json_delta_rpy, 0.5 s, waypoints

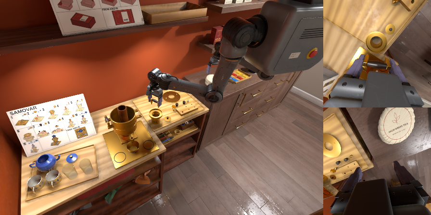R 464 1 1054, 0 0 -100, 0 -100 0, 94. L 271 547 1000, 0 -1 -100, -78 -63 0, 71. Base. Camera -565 763 1732, 71 -22 -67, -28 -96 3

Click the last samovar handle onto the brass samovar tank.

{"right": {"position": {"x": -0.1, "y": 0.0, "z": -0.1}}, "left": {"position": {"x": -33.8, "y": 103.3, "z": 30.4}, "rotation": {"roll": 0.4, "pitch": -0.1, "yaw": -19.7}, "grip": 0.64}, "base": {"forward": 0.0, "left": -0.1, "turn_left": 0.0}}
